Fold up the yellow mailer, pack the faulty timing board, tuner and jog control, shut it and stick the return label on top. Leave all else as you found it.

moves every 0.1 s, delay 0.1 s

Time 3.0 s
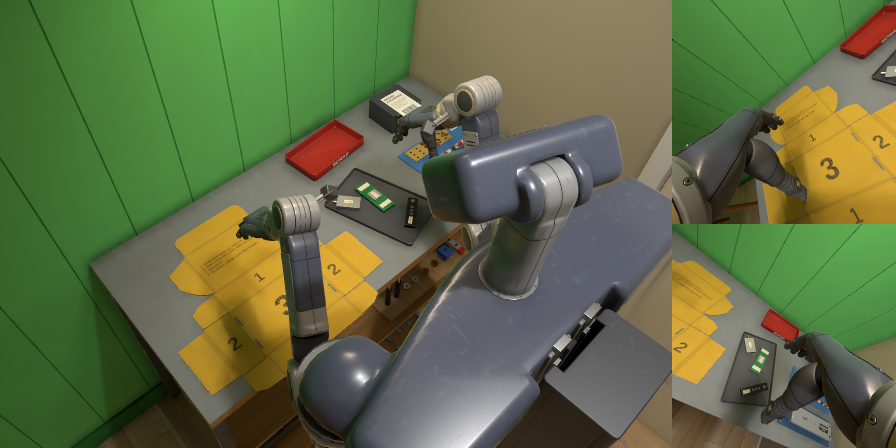C550 R546714481500600500433500574096t515488623i521606624m504606625r487607622l472604602e581730432 L468729426500600500567500426096t515512623i521394624m504394625r487393622l472396602e491734353

hold
hold
hold
L500500499
R500504498e500504500 L500504498e500504500
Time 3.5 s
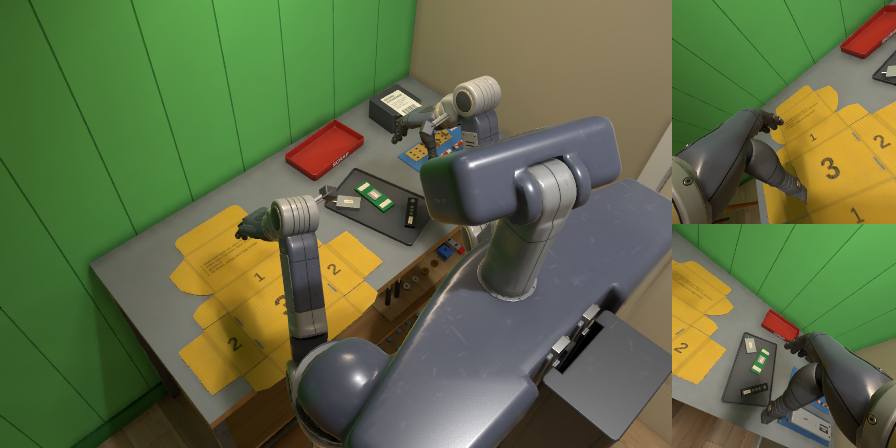C550 R546713480500600500433500574096t515488623i521606624m504606625r487607622l472604602e581730432 L467729426500600500567500426096t515512623i521394624m504394625r487393622l472396602e491734353

R500511498e500512500 L500511498e500512500
R500518498e499519500 L500518498e500518500
R500523499e500523498 L500524499e500522498
R500525499e500524497 L500525499e500523497
R500523498e500523498 L500523498e500522499
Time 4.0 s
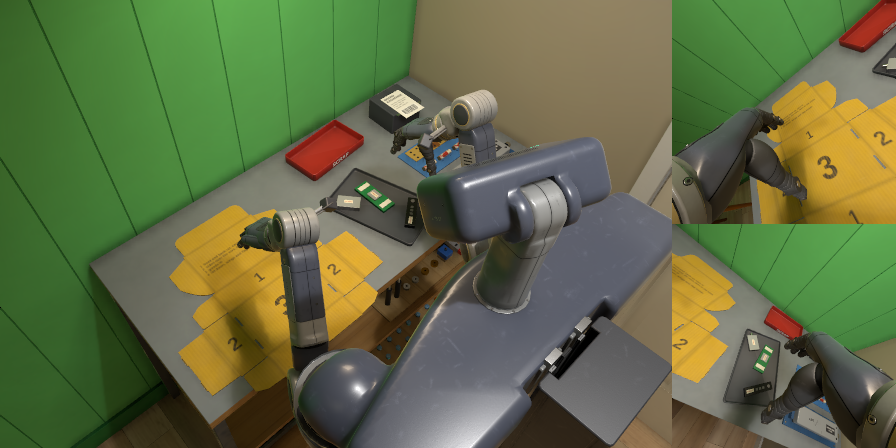C550 R546724480500600500433500574096t515488623i521606624m504606625r487607622l472604602e581740431 L467740426500600500567500426096t515512623i521394624m504394625r487393622l472396602e491744352

R500520498e500521500 L500521498e500521500
R500519498e500520501 L500520498e500520500
R500518499e500519501 L500519499e500520501
R500519499e499520501 L500519499e500520501
R500519499e499520501 L500519499e499520501
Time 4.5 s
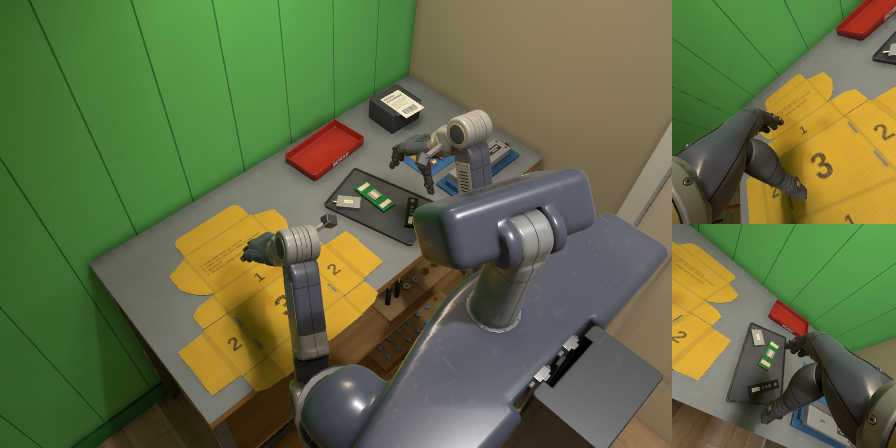C550 R546736480500600500433500574096t515488623i521606624m504606625r487607622l472604602e581751431 L467751426500600500567500426096t515512623i521394624m504394625r487393622l472396602e491755352

R500517498e499519502 L500518498e499519502
R500512498e499515506 L500512498e498517505
L500505499
L500500499
hold
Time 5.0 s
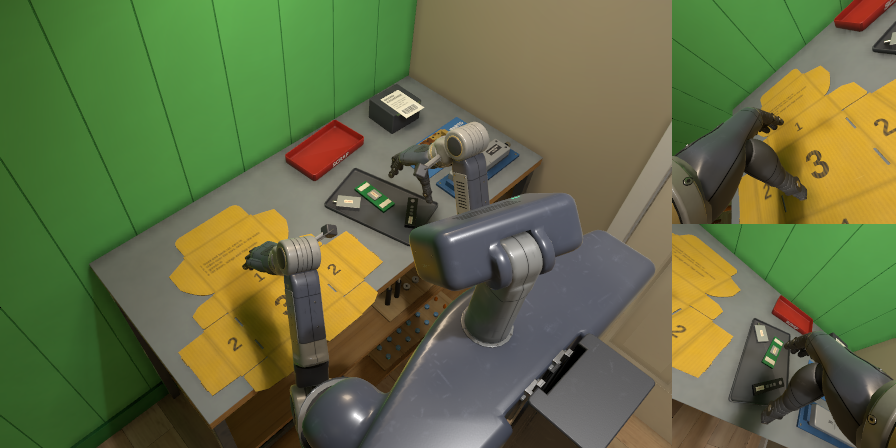C550 R546741480500600500433500574096t515488623i521606624m504606625r487607622l472604602e580757433 L467757426500600500567500426096t515512623i521394624m504394625r487393622l472396602e490762353

hold
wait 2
Li499500500m500507500r500502500
Li497500500m500533494r500520501l501508504
Li495500500m501555473r501551487l503537506
Li495500500m502550457r502562457l507561486
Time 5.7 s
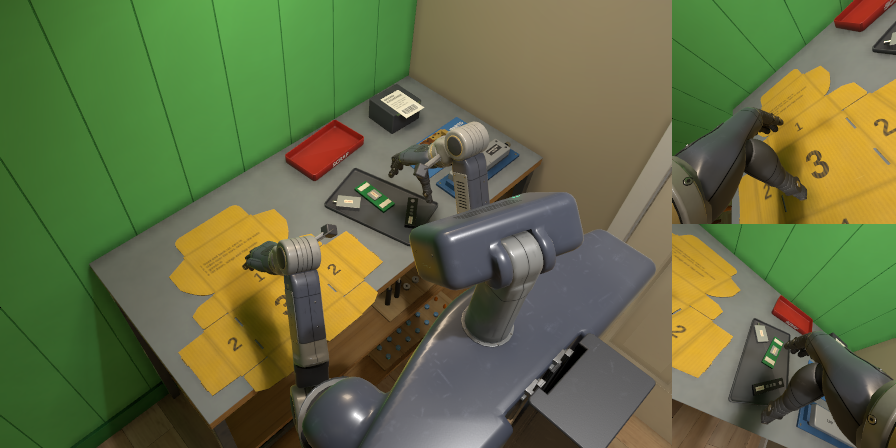C550 R546741480500600500433500574096t515488623i521606624m504606625r487607622l472604602e581757432 L467757426500600500567500426091t515512623i519394624m504418622r487407623l472401605e491762353

Lm502526461r502540448l506552460
Lm501508479r502514464l504525456
Lm500502493r501501488l500504471
Lm500500495r500500498l500500492
Lr500499496l500499496
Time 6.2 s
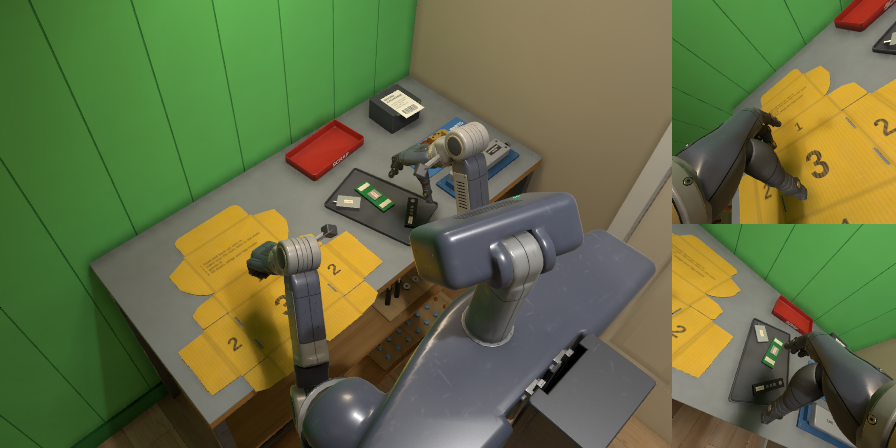C550 R546741480500600500433500574096t515488623i521606624m504606625r487607622l472604602e581757432 L467757426500600500567500426071t515512623i515395624m506457578r490460570l478462562e491762353

Lr500500498
Rm500498500 Lr500500498
Ri498500500m500481499r500489501l500498501 Lr500500498
Ri496500500m500456485r500458494l502476507
Ri495500500m502445462r502437467l506446496 Lr500500499
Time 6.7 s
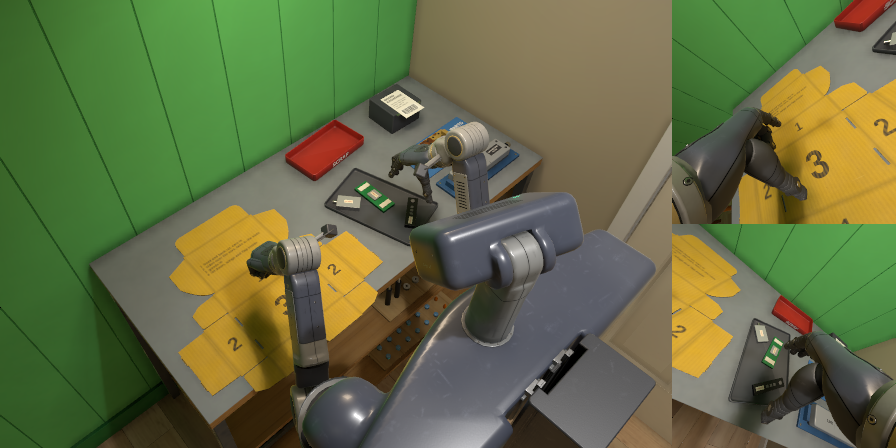C550 R546741480500600500433500574096t515488623i521606624m504600625r487604622l472604603e581757432 L467757426500600500567500426072t515512623i515395624m506456574r490460567l478461560e491762353

Rm502460457r503451448l507440468
Ri498500500m502484470l505463455
Rm501496488l501490465
Rm500499494l500500486
Rm500500495r500500495l500501494
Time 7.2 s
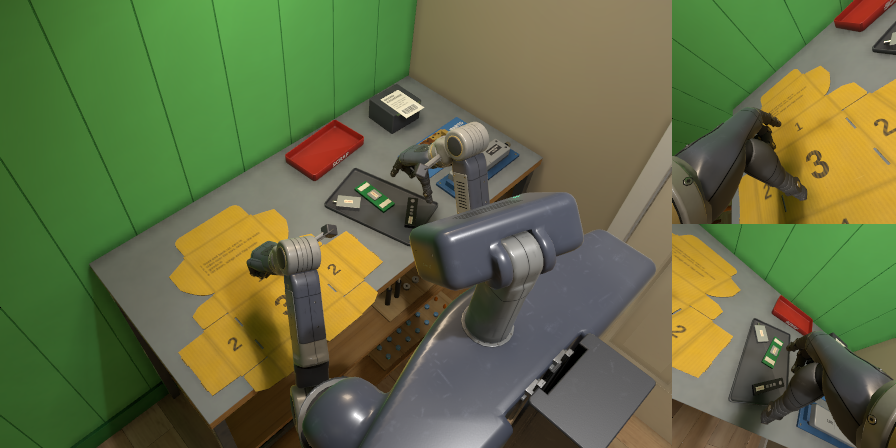C550 R546741480500600500433500574072t515488623i515605624m506544579r490540571l478538564e581757432 L467757426500600500567500426072t515512623i515395624m506456574r490460566l478461560e491762353

hold
hold
R487503497500492500500 L492500498501508500500t500498501i500502501
R475507495500484501500t500506502i500494502r500500499l500500499 L484501498501516500500t500496501i500504501
R470508494500481501500t500503501i500497501l501500500 L480502497501518500500i500507502
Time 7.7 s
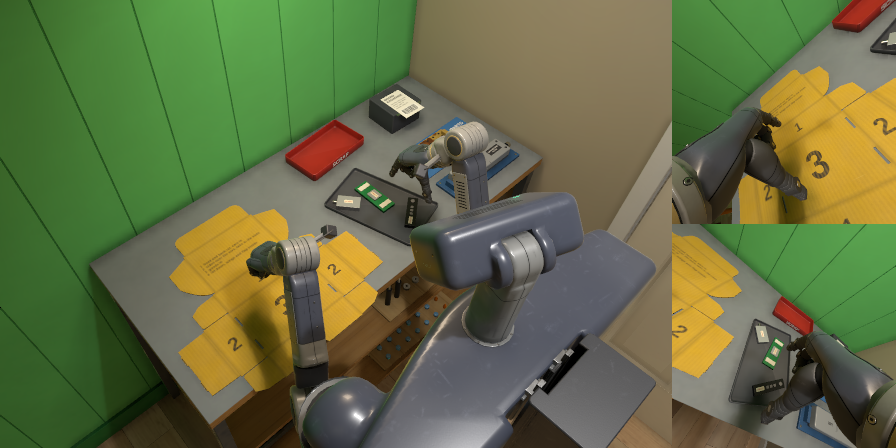C550 R542742480500600500427500569072t515488623i515605624m506544574r490540566l479539560e579757432 L465757426500600500561500421070t515511623i515395624m506456574r490460566l478461560e489762352

R470507494501481501500t500507502i500493502 L481502496501518500500t500491502i500513502m500500498r500500498l501500498
R471507494501481502500t500519503i500482503m500500497r500500498l500500498 L482501496502519500500t500497501i500504501m500501500r500499500l501500500
R472508494500482502500t500504500i500497500m500499500r500500501l499500500 L482501497502519500500t500492502i500507501m500500499r500500499l500500499
R472508494500482501500t500499499i500504498m500500501r500500501l500500501 L482501496501519500500t500499499i500497499m500500501r500500501l500500501
R473508494500481501500t500495498 L482501496501519500500i500500499
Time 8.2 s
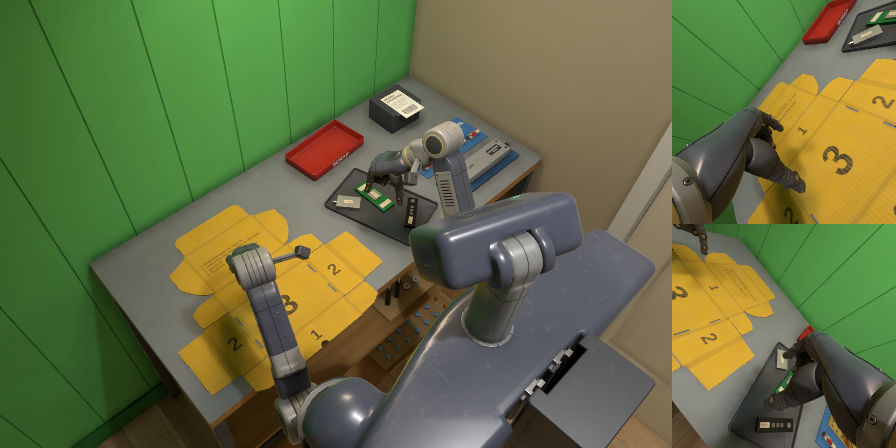C550 R526747478498600499408498539050t515501626i516588628m506543573r490540566l478539559e576757432 L455758425500600502529502404055t515502626i515407627m506456574r490460565l479461559e483762350

R473507494500481502500t500500499i500507498 L482501496501518500500t500501499
R473507493500482502500t500503500i500501498 L482501495501518500500t500498500i500503500
R473507493501482502500t500503500i500503499 L482501495502519500500t500485501i501515501m500500498r500500498l500500498
R474508494501481501500t500513501i500493501m500500497r500500498l500500498 L483501495502519500500t500496500i500504499m501500500r499500500l500501500
R474508494500481501500t500503499i500500499m500499500r500501500l500500499 L483501495501518500500t500499499m500500501r500500501l500500501
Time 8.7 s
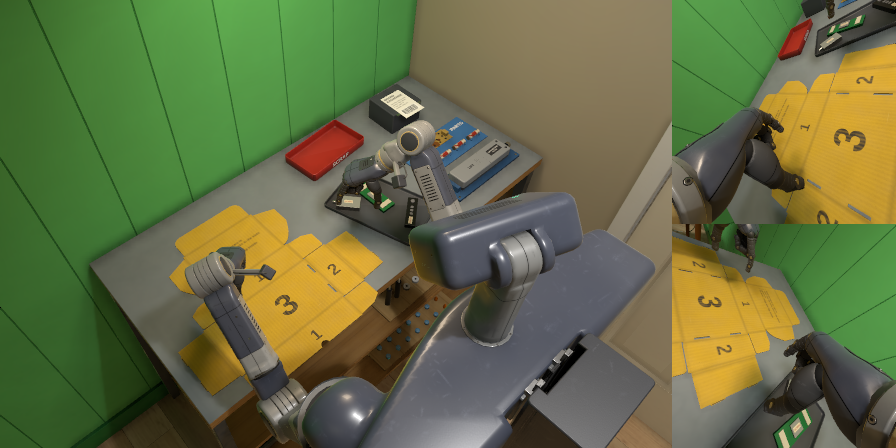C550 R511751475496600499400496505053t515501625i515594627m506544574r490540566l479539560e571754435 L445759423502600504494504400044t515495625i516415626m506456573r490460565l479461559e475758350

R474508494500482501500t500502497i500497497m500500501l500500501 L482501494501518500500t500501499i500499499m500500501r500500501l500500501
R475507494500482502500t500499495i500497493r500500501l500500501 L482502494501519500500t500488500i501513499m500500498r500500498l500499498
R476507494500482502500t500508497i500497501m500500499r500500499l500500499 L482502494501519500500t500498497i500503492m500501500r500499500l501500500
R476508494500482501500t499501497i499502500m501500500r500499500l501500500 L482502493501518500500t499498492m500500501r500500501
R476508494500481501500t499503491i499496492m500500501 L482502493501518500500i499496492m500500501r500500501
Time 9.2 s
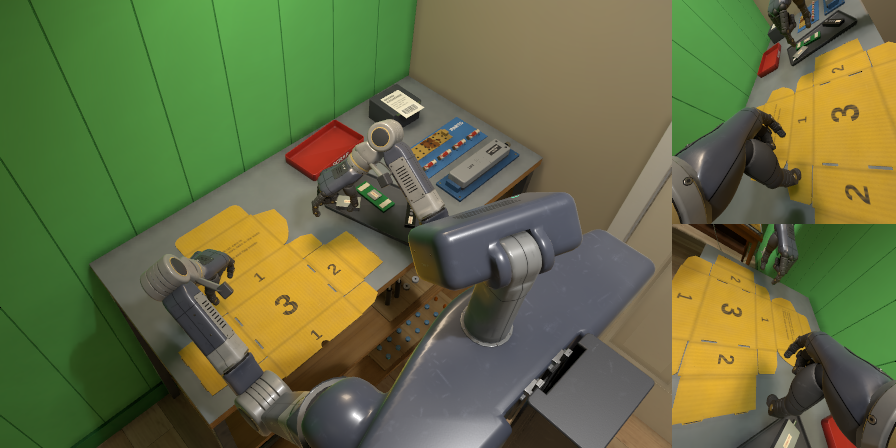C550 R497756472495600497405494470041t516510621i515588625m506544574r490540566l479539559e564748439 L435760421503600505460506408037t516490623i516419620m506457574r490460565l479461559e465751352

R476510494501481502500i500496492m500500501l500500501 L482504493501519500500t499499493i499500495
R477513495501482502500t500504491i500497492 L482507492501518500500t500496498i500504499
R480520496500483501500t501503494i501497492 L482514492501517500500t501487497i501512497m500500497r500500498l500500498
R485528498500486501500t501505495i500496493r500501500 L484523492501515500500t501496492i501504493m499500500r499500500l499500500
R493540501500492501500i501495494 L488536492501509500500m500500501r500500501l500500501
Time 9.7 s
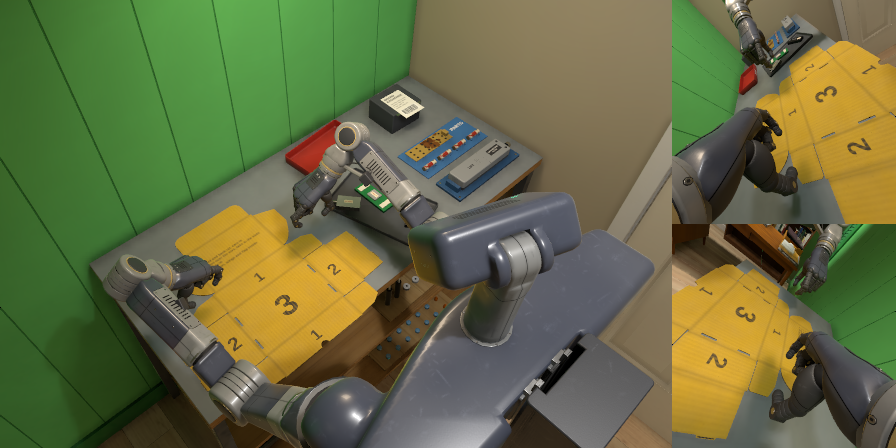C550 R485763470494600495419493442035t515513610i515582614m506544575r490540566l479539560e557742441 L426764418506600505434507425031t515486615i515422614m506456574r490460566l479461559e457743353

R501544503500497501500t500505499i500495499m500500498r500501499l500500499 L493542493t500502494i500497496r500500501l500500501
R504529501t500508498i501492498m500500497r500500497l501500497 L497529496500501501500
R503510500501500500500t500499500i500500499m499500500r499500500l501500500
Rm500500501r500500501l500500501 L501499499t501500500
hold
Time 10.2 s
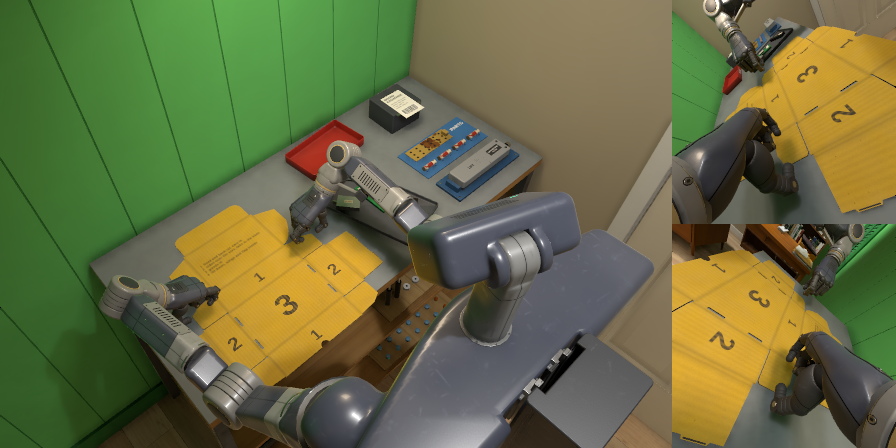C550 R483779471494600495424492436023t516521606i516574608m506544573r490540564l479539558e556744440 L422779415506600505428508431029t515484607i516423607m506456574r490460566l478461560e455743351

hold
hold
R501498499
L502498499
hold
hold
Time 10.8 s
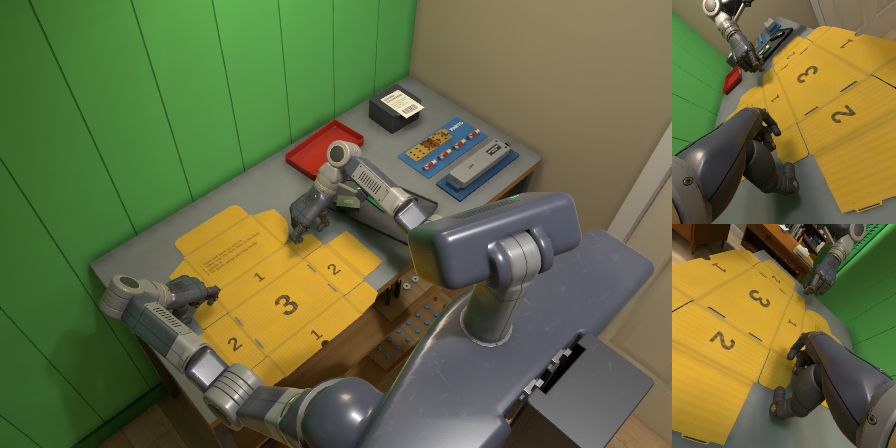C550 R484779471494600495424493436029t516516607i516577608m506544574r490541566l478539560e556744440 L422779415506600505428508431029t516484607i516423607m506456574r490460566l478461560e456743351

hold
R501509497 L503510499
R501518496 L505518499500499500500
R500518497500499500500 L504517499
R500510498 L502510499
R500504499 L501505499
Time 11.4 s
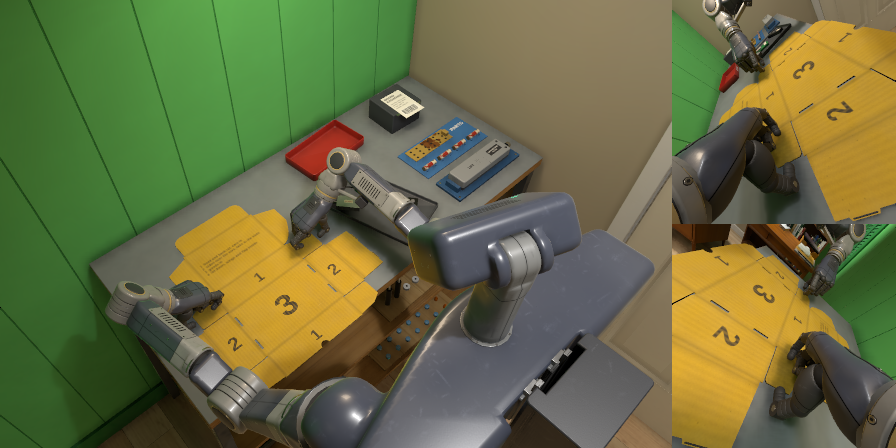C550 R483785470494600495424492435029t516516607i516577608m506544574r490541566l478539560e556745438 L423785415506600505429508430029t516484607i516423607m506456574r490460566l478461560e457746350

R501501499
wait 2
R501500499 L501500500
R501501499 L501501500
L501501499
hold
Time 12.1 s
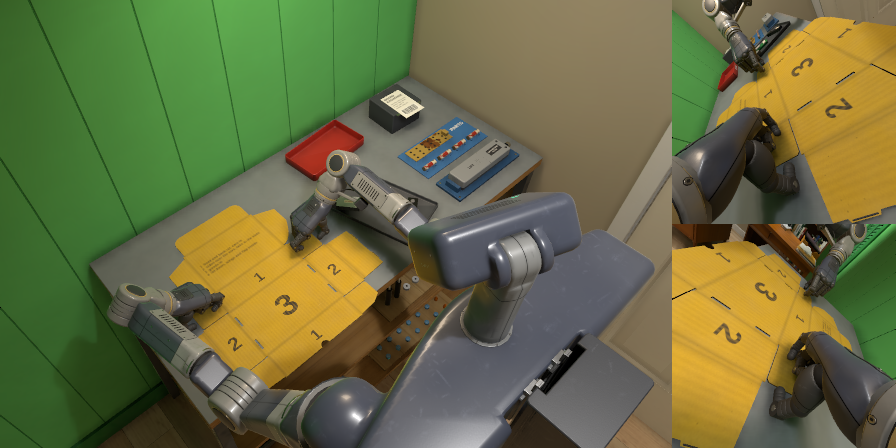C550 R483786470494600495424493435029t516516607i516577608m506544574r490541566l478539560e556745438 L423786415506600505429508430029t517484607i516423607m506456574r490460566l478461560e457746350

hold
R498501497 L503501501t499500499
R496501495t501500500 L506501503
R495501494 L507501505
R496501494 L506500504
R496498494 L505498504
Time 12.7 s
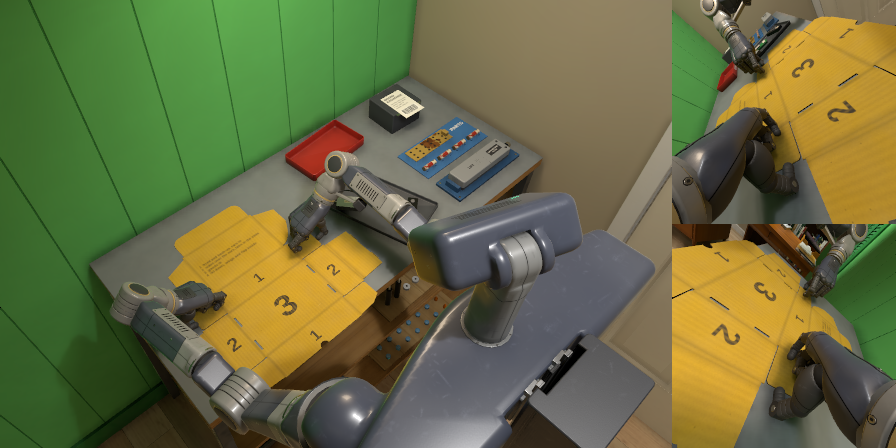C550 R482786469495600496424493435030t516515607i516577608m506544574r490541566l478539560e556745438 L424786416505600505429507430030t516485607i516423607m506456574r490460566l478461560e458746350

R497495494 L505495503t500498499
R498492495t500504499 L505491503t500497499
R498490495t499505498 L505489502
R497488494t499506497 L506488503t499495498
R496486494 L506487504
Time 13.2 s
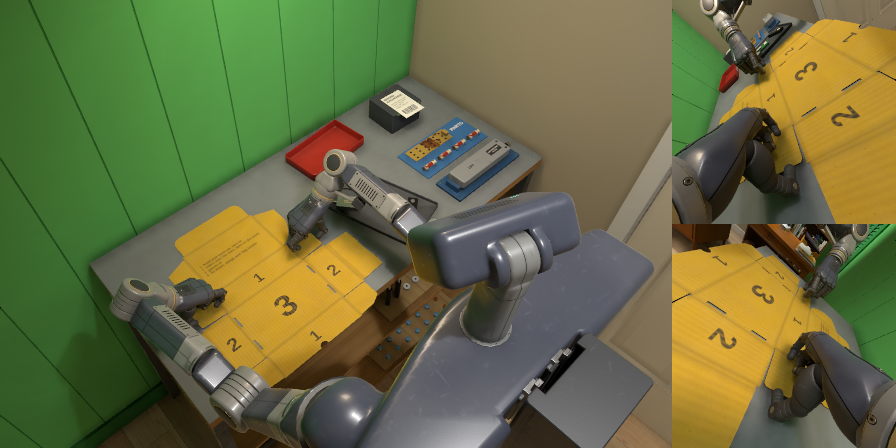C550 R482783469495600495424493435032t517513608i516577608m506544574r490541566l478539560e556745438 L425783417505600505429507430031t516486608i516423607m506456574r490460566l478461560e458746351

R494485493499500501500t499506496 L508486505501501499500t499494497
R492485491498500502500t498506496 L509486507502501498500
R490486489496499504500 L511486509504501496500
R489487488495499506500t498505497 L512486510506501494500t499494497
R487490487494499507500 L513489511506501493500
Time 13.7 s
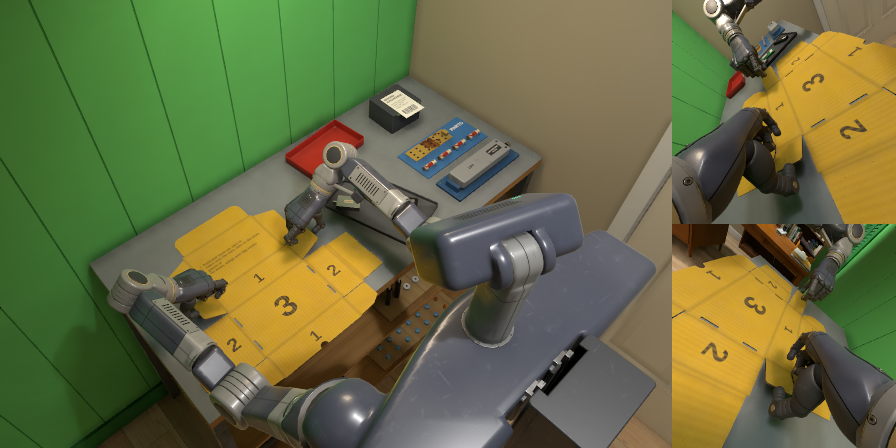C550 R480775467492599493424490436029t517517607i516577608m506544574r490541566l478539560e555744439 L427775418507599508429511430029t516484607i516423607m506456574r490460566l478461560e458745352

R486493486493499507500 L514493513506500492500
R485497485493500507500 L515496514506500492500
R485500485493500506500t499498500 L515500514506500494500t499501500
R485504486t499496501 L515504514504500496500t499503501
R486509487t500496502 L515508513t500504502
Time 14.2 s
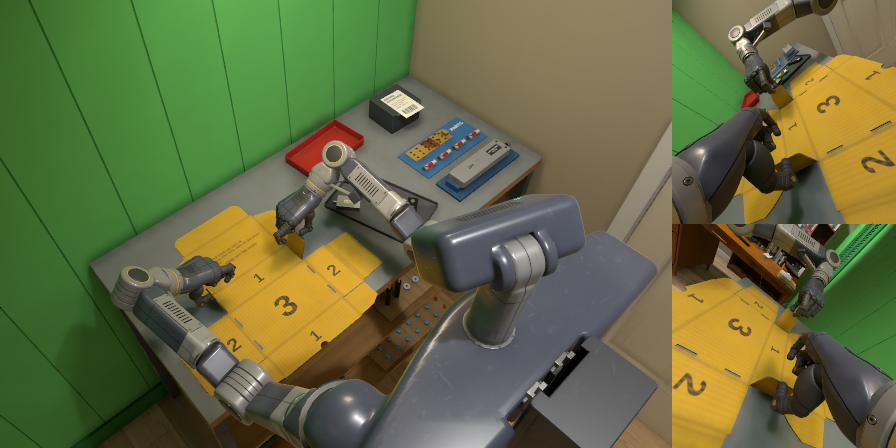C550 R472769460479596483427473438022t515523604i516577608m506544574r490541566l478539560e552745436 L435769425519596520431527433022t516477604i516423607m506456574r490460566l478461560e461745354

R487514487t501497502i501497499r500500499l500500499 L514513512t500503502i500503500m500500499r500500499
R488515488t501501501i501494498m500500497r500500497l501500498 L512516511499501500500t501500501i501505499m500500497r500500497l501500498
R490510489501500500500t501507499i501492497l501500497 L511511509499501502500t501494499i501507498l501500497
R493511489503500498500t500503500i500497500m500500497r500500497e498499498 L511511507498500503500t500498500i500502499m500500497r500500497
R493514490504500497500t500502500i500499501m500500497l500501498 L511514506497500503500t500497500i500502500m500500497r500499498l500499498
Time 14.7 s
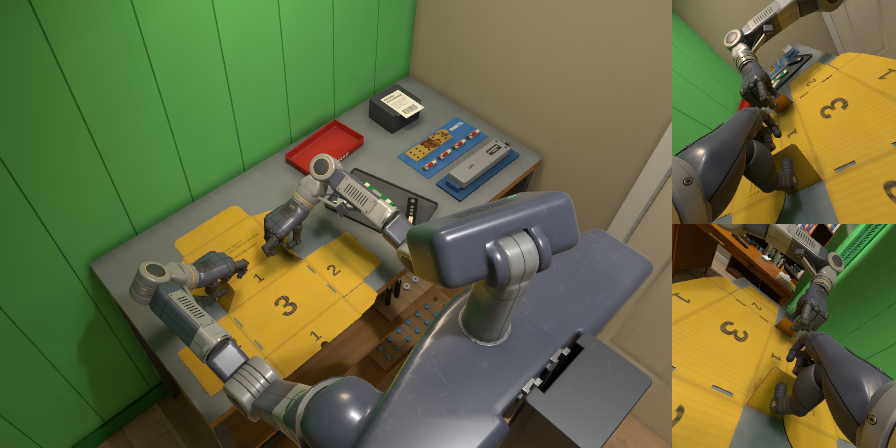C550 R466775454480597483426474438018t516524605i517571605m506544571r491541563l479539557e550747433 L441775432518597518431526433018t516476605i517429606m506456572r490460564l479461557e464747356

R494517493504500496500t501502500i500499501m500500498 L509517505496500504500m500500498
R496520495503500496500i500498500 L505520503496500504500t501498500i500502500
R498519497503500497500t501503500i501497500m500500501 L503519502497500503500t501498500i500503500
R499512498503500498500t500503500i500496499 L502512501498500502500t501497500i501504500
R501501499t500503500i500496499m500500501 L501501500t500503502i500499502m500500505r500501503l500502503
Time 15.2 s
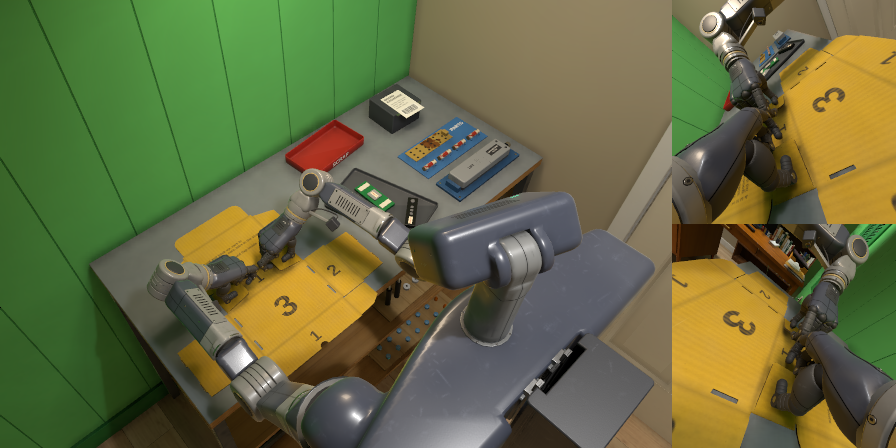C550 R463784452487599489425483436013t517527604i517568606m506544569r491541562l479540556e548747432 L443784434513599512429517431014t517473605i517431606m506456569r490459562l479460556e466748356

R502487500t500501501i500499500r499500501l500500501 L500487499t500505502
R503472502499500500500t500496501i499504501m500500503r500500502l500500502 L497472497t500508502i499495501r500500502
R507465506t500492502i499507502m500500504r500499503 L493465493t499507501r500500502l500499501
R512467508i499505501r500500502l500500502 L491467488i499496500
R519471511t499493501i499506501r500500502 L488471481i499496500r500500501
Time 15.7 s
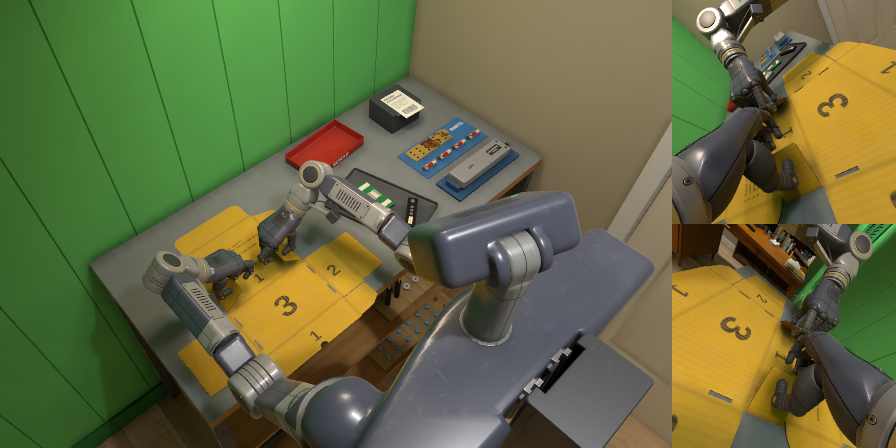C550 R465775453487599490425484436017t517525606i517570607m506543573r490540564l479540557e548745434 L442775433512599511429516431023t517480607i517428608m506456574r490460565l478462559e465747357

R527475512t499496500 L487476474t500502500i500496500
R537483504t499496500i500504500l500499501 L494483463i500497500
R545489493500500499500 L504489454499500501500
R548497483501500498500t500498500 L512497451e509524474
R548503478502499497500 L518503452498500502500e509525467
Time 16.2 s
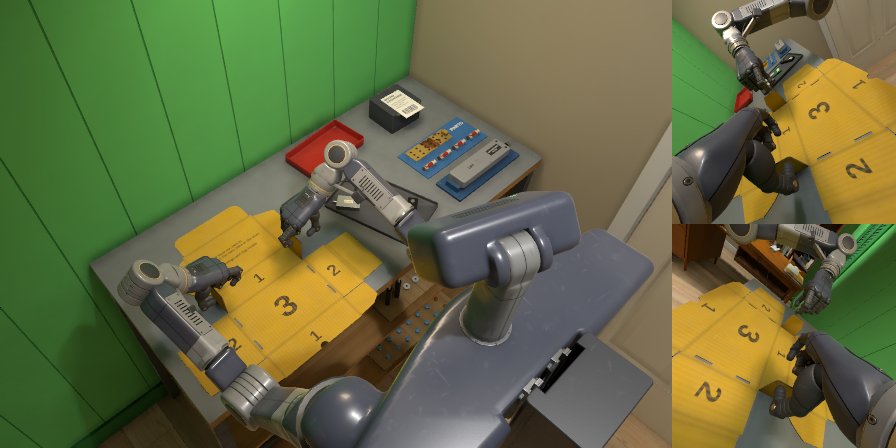C550 R484764455488599490424484436028t516517607i516577608m506544574r490540566l478539559e560752433 L438764414511599511429516431028t516483607i516423608m506456574r490460566l478461559e464753348

R546508476502499497500 L521508453497500502500e507524460
R544510475502500497500e531522481 L522510454496500502500e506520454
R543515475502500496500e537519482 L523515455496500502500e510518454
R540520475502500497500e539516480 L523520458e517517456
R534529476e534517472 L522529465499501501500e523516461
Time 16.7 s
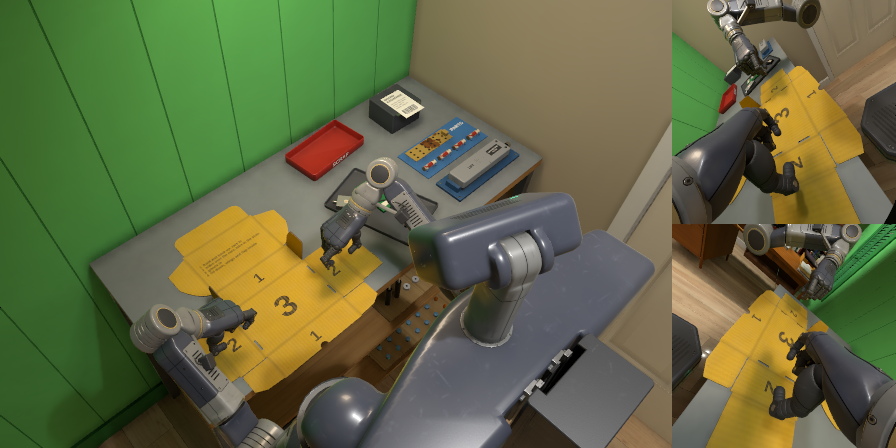C550 R508769442493600495424491436029t516517607i516577608m506544574r490540566l478539559e578764422 L449769388506600506429509430028t516483607i516423608m506456574r490460566l478461559e470764324

R525534479 L519533474e528514471
R513523487 L512523486e519508486
R504508496500499499500 L504508496
hold
hold
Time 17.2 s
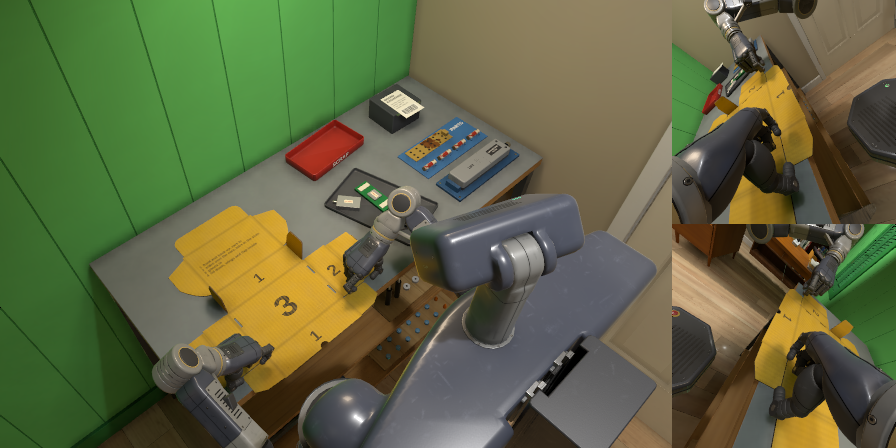C550 R516780435494600495424492435029t516517607i517577608m506544574r490540566l478539559e584769412 L455780379505600506428508431028t516483607i516423608m506456574r490460566l478461559e478768316

R501499499
hold
L501500498
hold
hold
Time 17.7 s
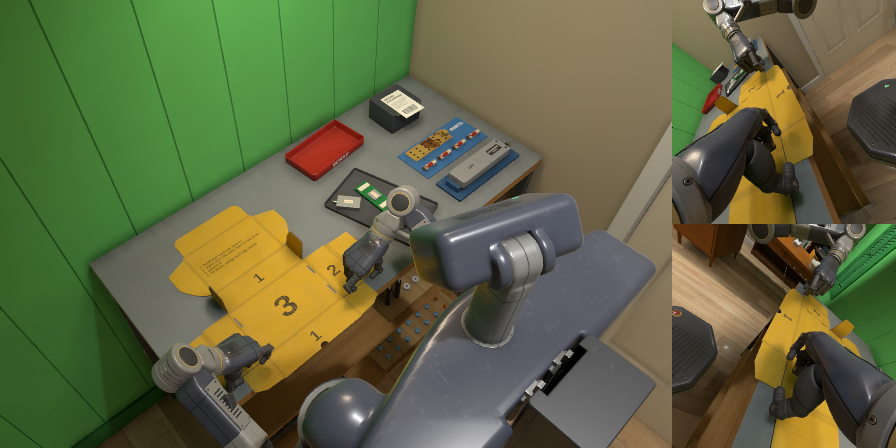C550 R516780435494600495424492435029t516517607i517577608m506544574r490540566l478539559e584769412 L455780379506600506428508431028t516483607i516423608m506456574r490460566l478461559e479768316

hold
R500509497 L501508498
R499517495 L501516497
R499515496 L501515498
R499509498 L501509500500500500500
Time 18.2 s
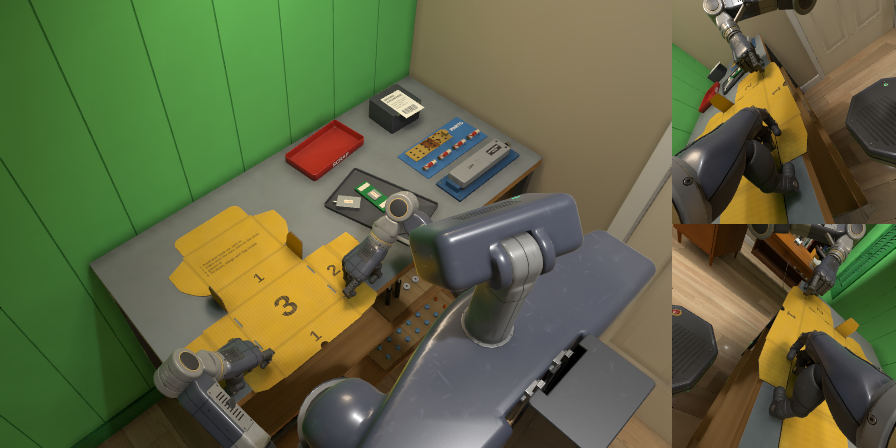C550 R516785434494600495424492435029t516517607i517577608m506544574r490540566l478539559e584770409 L455785378506600506428508431028t516483607i516423608m506456574r490460566l478461559e481769315

R498504497 L503505502
R496501495 L505501504t499500500
R495502494 L506501505t499500500
R495501494 L506501505
R496498495 L505498504
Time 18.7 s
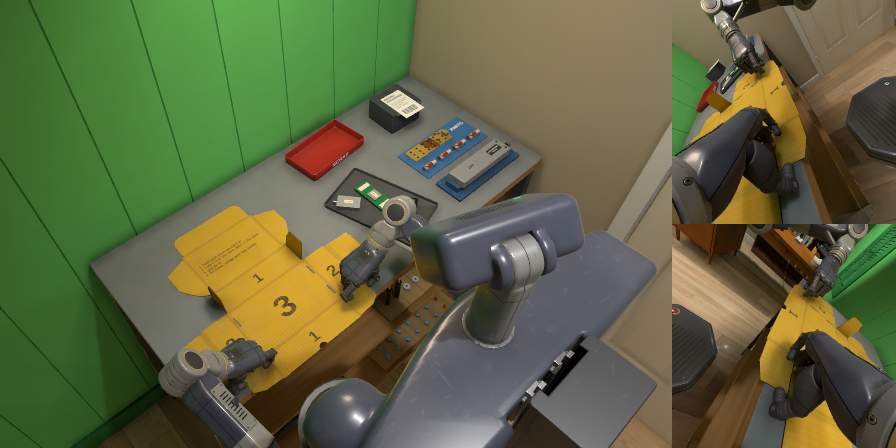C550 R514786433494600496424493436030t516515607i517577608m506544574r490540566l478539559e584770408 L456786380505600505429507430030t516485607i516423608m506456574r490460566l478461559e482769316

R497495495 L504495503t500498499
R497493496t500504499 L504492502
R498490496 L505490502
R498488495t499505498 L506488503t499495498
R497487494t499506497 L506487503t499495497
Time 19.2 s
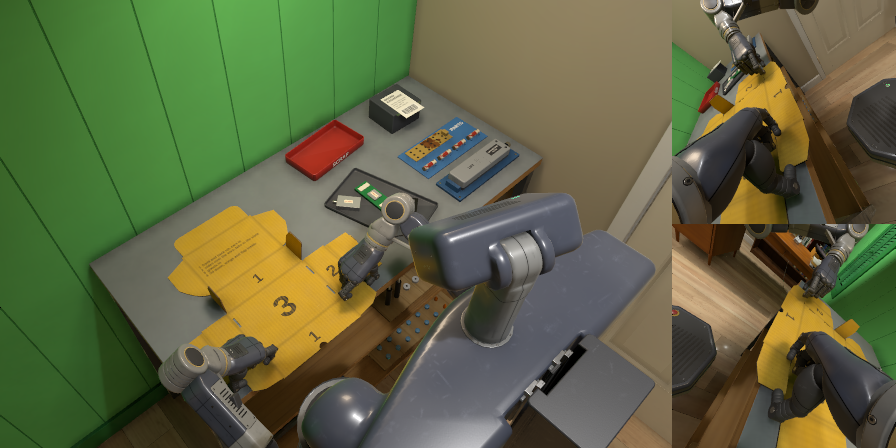C550 R514782432494600496424493436032t517513609i517577608m506544574r490540566l478539559e583769410 L457782381505600505429507430032t517487608i516423608m506456574r490460566l478461559e480769316

R495486493499500501500t499507497 L507486505t499494497
R493486491498500502500t499507496 L509486506502501498500
R491485489496499504500 L510486508504501496500t499494497
R490486488494499506500t499507496 L512486509506501494500
R488489486493499507500t499506497 L514488511507501493500t499494497
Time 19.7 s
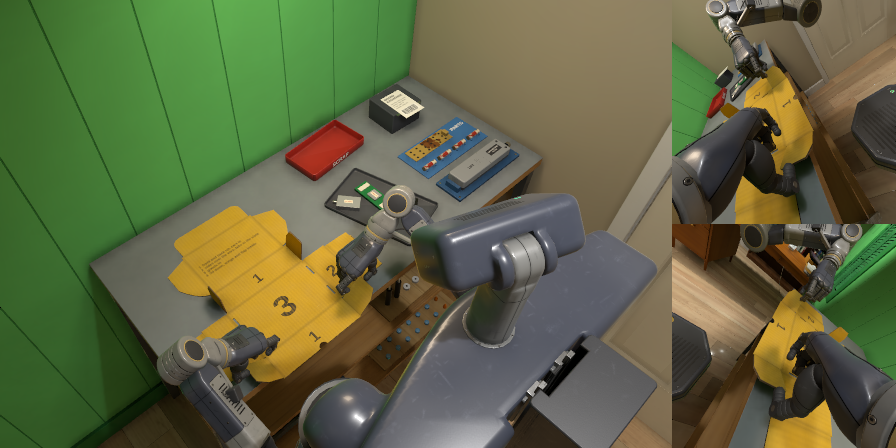C550 R511773430489599492424487436028t516518606i517577608m506544574r490540566l478539559e582768413 L460773383509599510429513431028t516483606i516423608m506456574r490460566l478461559e478768318

R486492485493499507500 L515491513507501492500t499496498
R484496485493499507500t500501499 L515496514506501492500
R484499485494499507500t500498501 L515500514506500493500t499501500
R485504485496500504500t500495502 L515504515t499503501
R486508486t501495502 L515508515t500504502i500501500
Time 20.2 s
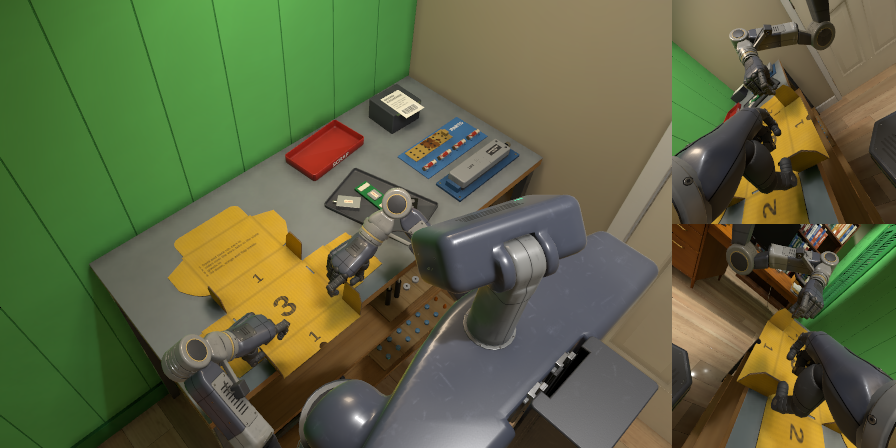C550 R504769423478596483427473438020t515525603i517577608m506544574r490540566l478539559e581769411 L467769389519596520431527433020t515475604i516423608m506456574r490460566l478461559e480769319

R487513488t502495502i500497499m500500499r500500499 L513512513t501504502i500503499m500500499r500500499
R488512489t501502501i500494499m500500497r500500497l501500497 L512513511t501499501i500506498m500500497r500500497l501500498
R491510489501500499500t501506500i501493498 L512511508499500501500t501494500i501508498
R492512489503500497500t500502501i500499500m500500497r500500497 L512512507498500503500t500498500i500502499m500500497r500500497l501500497
R493515491503500497500t501502500i500499500m500500498r500501498l500501498 L510514507497500503500t501498500i500501500m500500497r500499498
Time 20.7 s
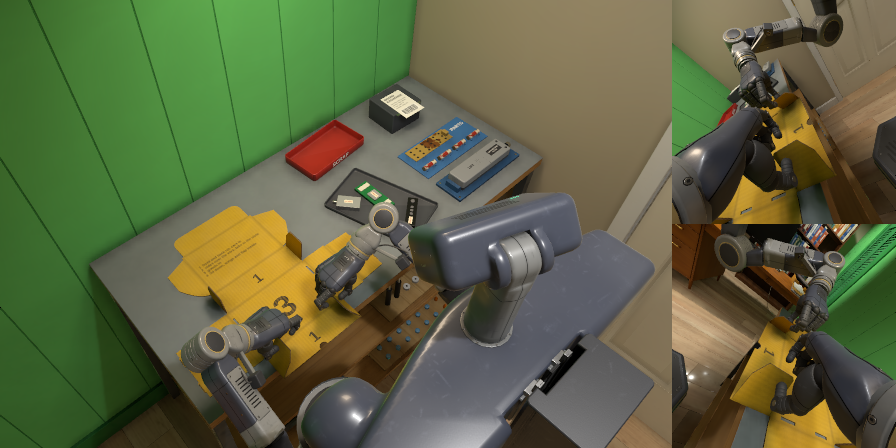C550 R497776417481597484426476437018t516524606i517571606m506544571r490540563l479539557e580770409 L473776395518597518431525432018t516476605i517430606m506456571r490460563l479461557e484770319

R494517493503500497500l500501499 L508517506496500503500t501498500i500501501m500500498
R496519495504500496500t500503500i500497500 L505519504496500504500
R497519496504500496500t500503500i500496500 L504519502497500504500t500497500i500503500
R499512498t501504499i501496499 L502512501t501496500i501504499
R501502500t501504499i501496499 L501501499i501504499
